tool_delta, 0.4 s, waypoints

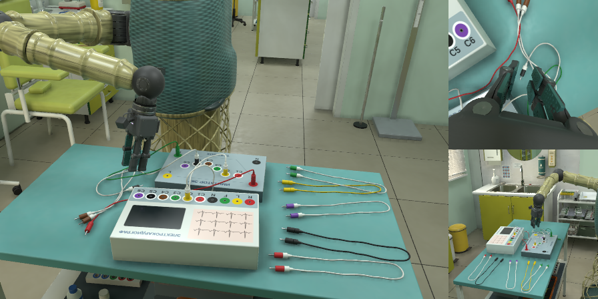R -243 569 957, -21 96 -17, -61 0 79, 28. Camera 664, 1 48 88, 100 -2 0

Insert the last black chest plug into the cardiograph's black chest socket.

R512502525497491510500
